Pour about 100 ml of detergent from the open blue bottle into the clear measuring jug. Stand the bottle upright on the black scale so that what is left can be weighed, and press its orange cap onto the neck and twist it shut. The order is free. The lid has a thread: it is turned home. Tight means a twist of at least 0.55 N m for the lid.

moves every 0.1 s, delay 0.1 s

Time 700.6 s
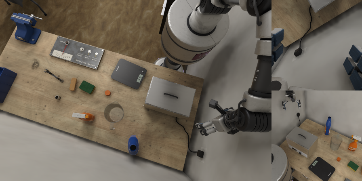C577 R581683255500600500590500545120e585585330

hold
R500502500
R500509500e500509500
R500517500e500518500
R500525500e500524500
R500528500e500524498
R500526500e500523499
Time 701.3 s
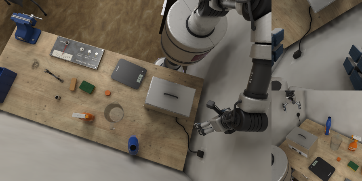C577 R581689255500600500590500545120e585590330

R500524500e500523500
R500522500e500522500
R500522500e500521500
R500520500e500521500
R500515500e500520502
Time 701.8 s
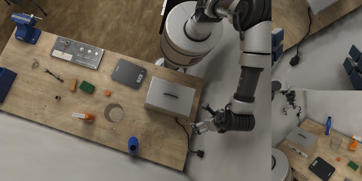C577 R581701255500600500590500545120e585602329

R500507500e500512503
hold
hold
hold
hold
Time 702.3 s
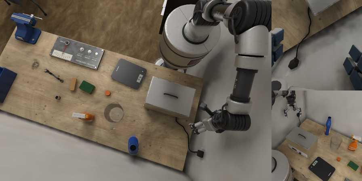C577 R581705255500600500590500545120e585607330

hold
R496502499498501500500
R490503498496502499500
R478506497493504498500
R466508495490505497500
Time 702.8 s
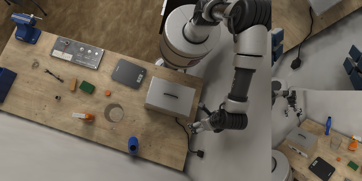C577 R579706255501600496590501543120e584607331

R454511493488506497500
R448512493487507497500
R444513493487507497500
R443513493487507497500
R442513493488506497500
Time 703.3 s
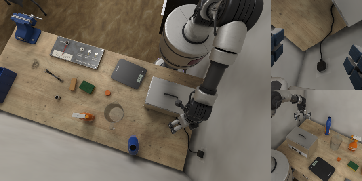C577 R554711252505597475595504532120e573605334

R443513493489506498500
R443513493489506498500
R444513493489506498500
R444514492488506497500
R444514490488506497500
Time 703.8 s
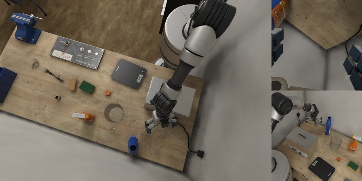C577 R526718248505590457598505521120e558611334

R445516489487507497500
R446516488487507497500
R450518486486508497500
R456519483485508497500
R469518482486507497500
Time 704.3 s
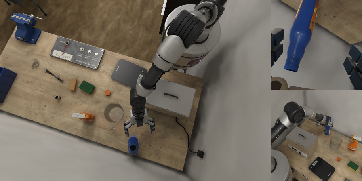C577 R499726243504578437600502509120e541624332

R482514484488506498500
R493509488491504499500
R499506493495503499500
R501502495
R501500497499500500500
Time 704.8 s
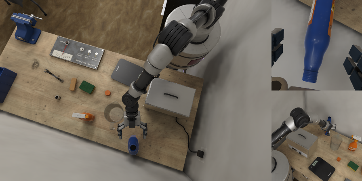C577 R491732238500567426600500500120e533634330

R501500499
hold
hold
R501504494
R502510488500500500491
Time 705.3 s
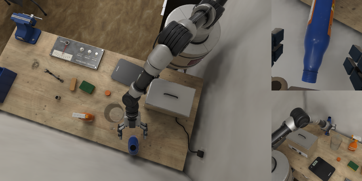C577 R492732237500567426600500501120e533635330

R503517480
R502522475500500499482
R502521475
R500519479500500500489
R500514484
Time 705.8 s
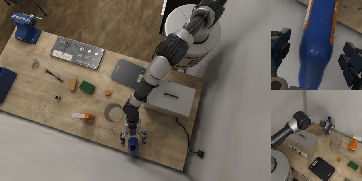C577 R492741227501567426600499501101e533646324

R500511488
R500507492
R500505495
hold
hold
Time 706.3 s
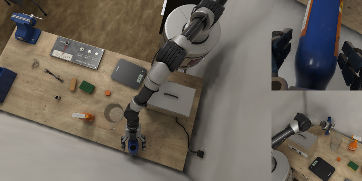C577 R492746222501567426600500501098e533653321

hold
R500499500499501500460
R500500500499500500460
R500500500500500500460
R500500500500500500460
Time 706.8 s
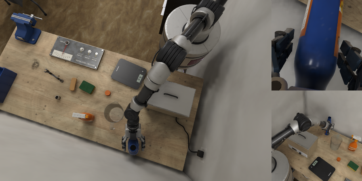C577 R492746222501567425600500501088e533653321

R500500500500500500460
R500500500500500500460
R500500500500500500460
R501500500500500500490
R501500500500500500490
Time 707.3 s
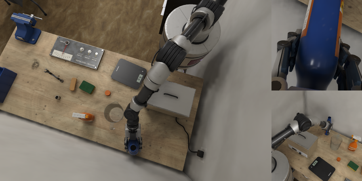C577 R492745222501567425600500501060e533653321

R500500500500500500490
R500499500
R500494500
R501486500
R500474500
R499465500
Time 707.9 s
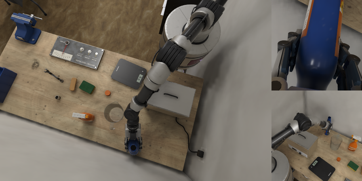C577 R492745222501567426600499500059e534652321

R499468501
R500478501
R500489501
hold
hold
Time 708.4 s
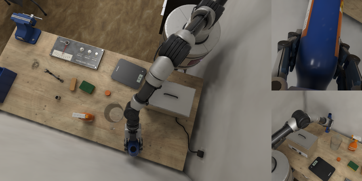C577 R492733222501567426600500501059e535644323

hold
R499494503501502499500
R498492506501504497500
R496493513502506492500
R495498520503507488500
R495501526503508484500
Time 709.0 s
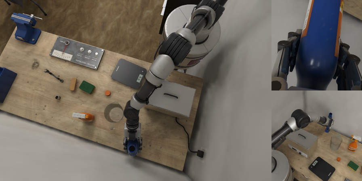C577 R492732224501568427600495496059e535642324

R497502529503508483500
R501502532502508482500
R503501532502508483500
R505499532502508482500
R507497531502508482500
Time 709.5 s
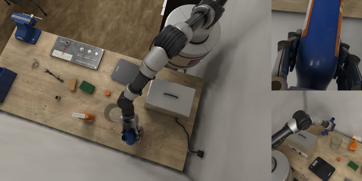C577 R491734238510569428592467481059e530639330

R509496529501508482500
R510494528500508482500
R510494525499508482500
R509493524499508481500
R507494520499508482500
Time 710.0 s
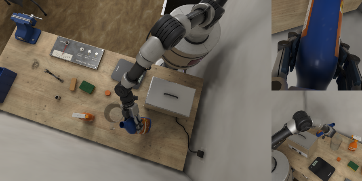C577 R495732252521564426575441469059e527634337

R505494518498508482500
R501495513497508483500
R499497510497508483500
R496499506498507485500
R495501504498505487500
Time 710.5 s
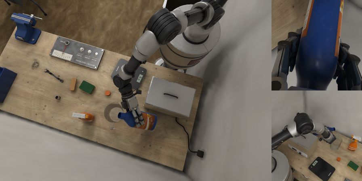C577 R497731259527554420550421463059e523634342

R495500502498504491500
R496500502498503494500
hold
R500498501
hold
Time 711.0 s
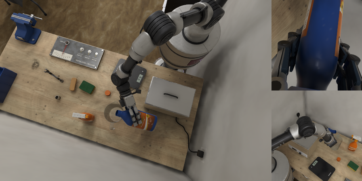C577 R495732260529548417536414463059e520638343

hold
hold
hold
hold
R501497501
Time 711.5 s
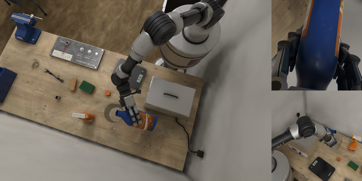C577 R495732260529548417536415463059e520638343

hold
hold
hold
R500497501499500496500
R501497501498500494500
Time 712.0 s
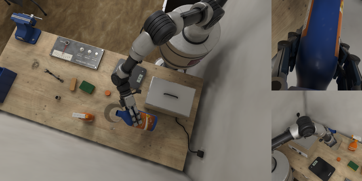C577 R495731260529548417536415463059e520637343

R502497501498500491500
R503497500497500489500
R503497500497500488500
R503497501497500488500
R502497501497500488500
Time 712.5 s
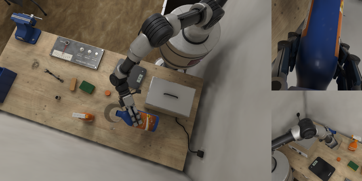C577 R496731260535541416524409466059e518642343

R502498501496500488500
R501499500497500489500
R500499500497501490500
R500498500498501493500
R501498501499500495500
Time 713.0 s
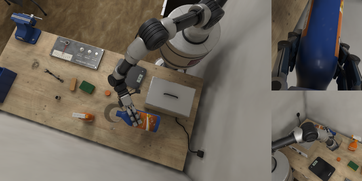C577 R496731260541529414507405471059e515649343

hold
hold
hold
hold
hold
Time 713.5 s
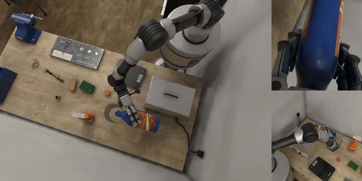C577 R497731260542528414504404471059e515650343

hold
hold
hold
hold
hold
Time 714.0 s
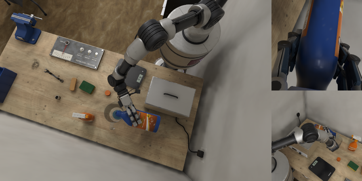C577 R497731260542528414504404471059e515650343

hold
hold
hold
hold
hold
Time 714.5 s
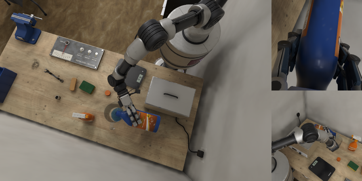C577 R497731260542528414504404472059e515650343

hold
hold
hold
hold
hold
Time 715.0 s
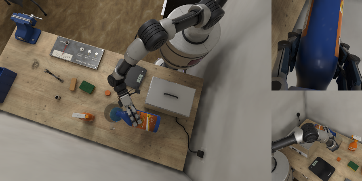C577 R497731260542528414504404472059e515650343

hold
hold
hold
hold
hold
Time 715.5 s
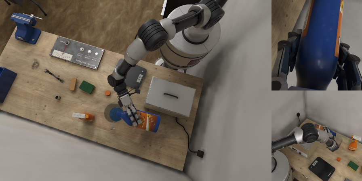C577 R497731260542528414504404472059e515650343

hold
hold
hold
hold
hold
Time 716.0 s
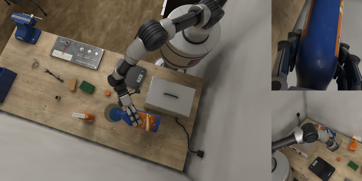C577 R497731260542528414504404472059e515650343

hold
hold
hold
hold
hold
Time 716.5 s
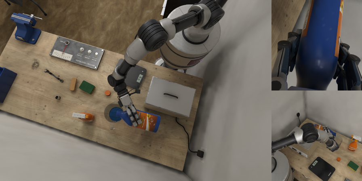C577 R497731260542528414504404472059e515650343

hold
hold
hold
hold
R500498501500500504500
